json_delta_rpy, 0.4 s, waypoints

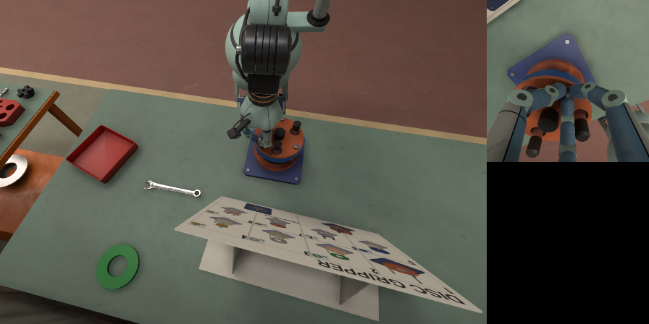R 481 -47 122, 0 0 -100, -95 -31 0, 6, tips 0 -11 146, 9 6 146, -9 5 146. Base. Camera 817 -82 614, -48 -1 -88, 1 100 -2

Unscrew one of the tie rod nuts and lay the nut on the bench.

{"arm": {"position": {"x": -0.1, "y": 0.0, "z": -0.7}, "rotation": {"roll": -0.1, "pitch": 0.0, "yaw": 48.3}, "grip": 0.00, "thumb": {"thumb_x": 0.0, "thumb_y": 5.0, "thumb_z": -2.0}, "index": {"index_x": -3.9, "index_y": -3.1, "index_z": -2.2}, "middle": {"middle_x": 5.0, "middle_y": -3.1, "middle_z": -2.7}}}
